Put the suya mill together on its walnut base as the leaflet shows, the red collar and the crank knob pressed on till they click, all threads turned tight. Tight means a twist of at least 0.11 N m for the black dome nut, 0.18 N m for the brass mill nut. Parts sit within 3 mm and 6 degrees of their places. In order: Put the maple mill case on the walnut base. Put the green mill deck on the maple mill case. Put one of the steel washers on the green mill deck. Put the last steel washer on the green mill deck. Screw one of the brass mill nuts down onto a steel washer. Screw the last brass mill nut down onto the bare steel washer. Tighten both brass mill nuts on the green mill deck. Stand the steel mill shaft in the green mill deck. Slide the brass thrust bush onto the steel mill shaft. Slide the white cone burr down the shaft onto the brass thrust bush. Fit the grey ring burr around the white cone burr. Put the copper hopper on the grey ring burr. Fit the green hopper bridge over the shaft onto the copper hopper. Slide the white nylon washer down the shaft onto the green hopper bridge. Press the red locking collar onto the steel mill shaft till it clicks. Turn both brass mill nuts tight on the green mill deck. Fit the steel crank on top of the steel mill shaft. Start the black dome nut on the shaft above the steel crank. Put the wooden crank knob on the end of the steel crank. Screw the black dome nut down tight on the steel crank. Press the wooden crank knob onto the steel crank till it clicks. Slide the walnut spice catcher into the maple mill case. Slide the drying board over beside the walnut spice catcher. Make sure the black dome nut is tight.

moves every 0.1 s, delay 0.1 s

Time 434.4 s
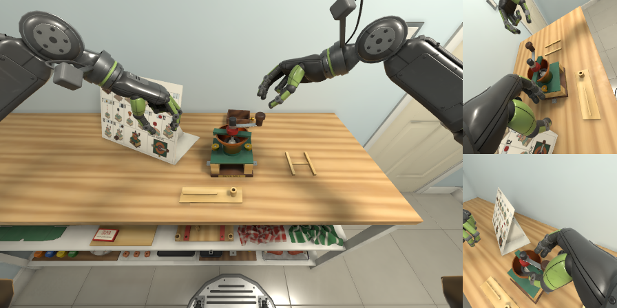C546 R524552347438576480466497594037t515521624i524573625m506573625r490541566l478539559e614548286 L454564331500600501409501458036t515479624i523427625m506427625r490460566l479461559e382548277 E500546

L488500493
L497499497
hold
hold
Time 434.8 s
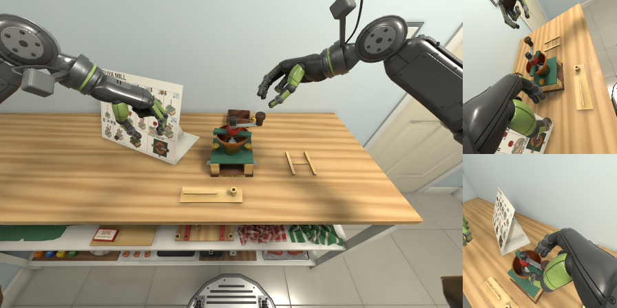C546 R524551347438576480466497594037t515521624i524573625m506573625r490541566l478539559e613547286 L448565328500600501410500457036t515479624i523427625m506427625r490460566l479461559e378548271 E500546

R500499499
L500499499
R501499499
L501499500
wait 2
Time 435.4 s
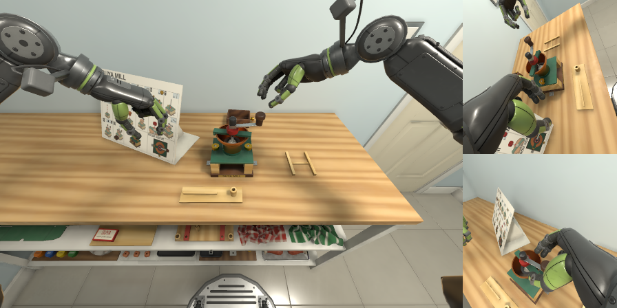C546 R524552347438576480466497594037t515521624i524573625m506573625r490541566l478539559e613548286 L448565328500600501410500457036t515479624i523427625m506427625r490460566l479461559e378548272 E500546

hold
B500500504
B500500515
B500500531
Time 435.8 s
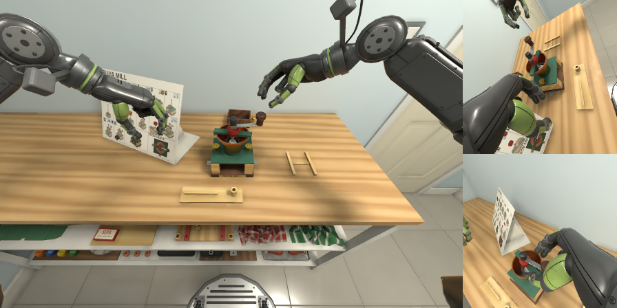C546 R524552347438576480466497594037t515521624i524573625m506573625r490541566l478539559e614548285 L448565328500600501410500457036t515479624i523427625m506427625r490460566l479461559e378548272 E500546

B500500547
B500499558
B500499565
B500500567
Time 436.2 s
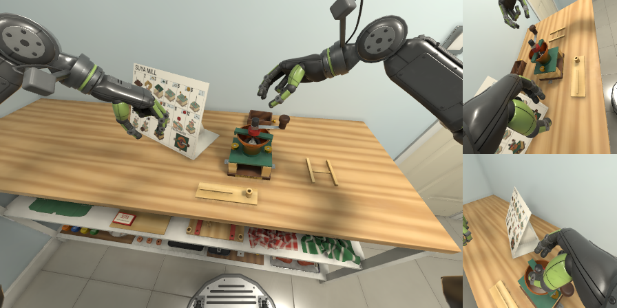C546 R524552347438576480466497594037t515521624i524573625m506573625r490541566l478539559e615548283 L448565328500600501410500457036t515479624i523427625m506427625r490460566l479461559e380548275 E500546

B500500565
B500500558
B499500547
B499500533
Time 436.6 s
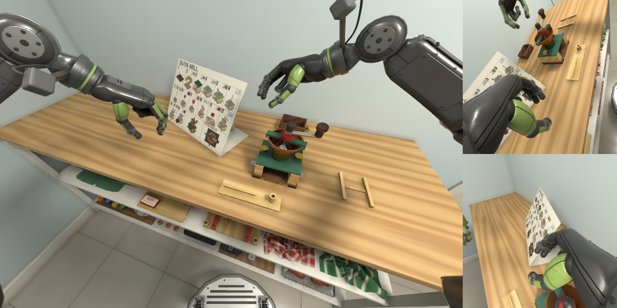C546 R524552347438576480466497594037t515521624i524573625m506573625r490541566l478539559e615548284 L448565328500600501410500457036t515479624i523427625m506427625r490460566l479461559e379548274 E500546

B500500518
hold
hold
hold
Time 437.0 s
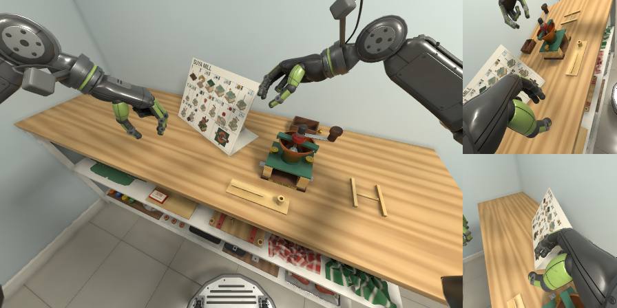C546 R524551347438576480466497594037t515521624i524573625m506573625r490541566l478539559e613547286 L448565328500600501410500457036t515479624i523427625m506427625r490460566l479461559e378548272 E500546

hold
hold
R511506507500504499500t500492500i500507500m500507500
R524514517501508497500t500480500i500519500m500519500
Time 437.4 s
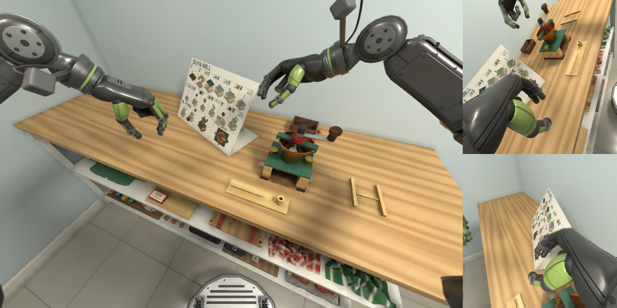C546 R525552348438576480466497594037t515521624i524573625m506573625r490541566l478539559e613548286 L448565328500600501410500457036t515479624i523427625m506427625r490460566l479461559e378548272 E500546

R532519523501510496500t500470500i500529500m500529500
R536521525501512496500t500475498m500525499
R537523526500513496500t500486498i500513498m500514499
R537522527500513496500t500495499
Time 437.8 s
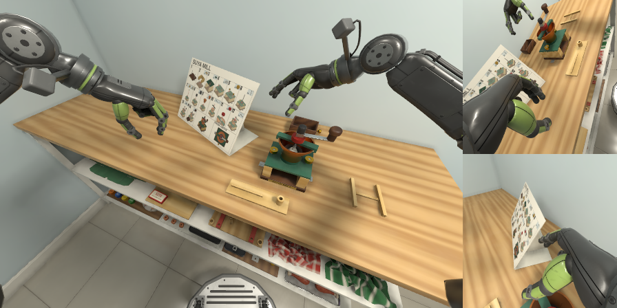C546 R539561359440580491482498598096t515491623i524603625m506604625r490541566l478539559e616550283 L448565328500600501410500457036t515479624i523427625m506427625r490460566l479461559e378548272 E500546

R536522527500512495500
R536523527500512495500e500502500
R536522527500513496500e500502500
R537521527500513496500e497503504
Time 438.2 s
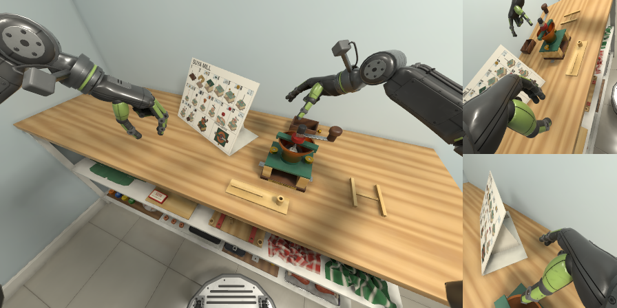C546 R555572372445584501501499600096t515488623i524606624m506606625r490541566l478539559e617552282 L448565328500600501410500457036t515479624i523427625m506427625r490460566l479461559e378548272 E500546

R536522527500513495500e495504506
R536523527499513495500e493504508
R536522527499513495500e491504511
R536522527499512495500e488504513
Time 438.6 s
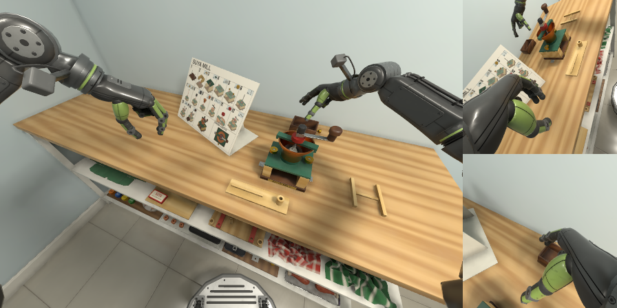C546 R572582385452587510520500598096t515488623i524606624m506606625r490541566l478539559e615554284 L448564328500600501410500457036t515479624i523427625m506427625r490460566l479461559e378548272 E500546

R535522527499512496500e485505516
R534521526499513496500e483503517
R528517522499513496500
R521513517499511496500
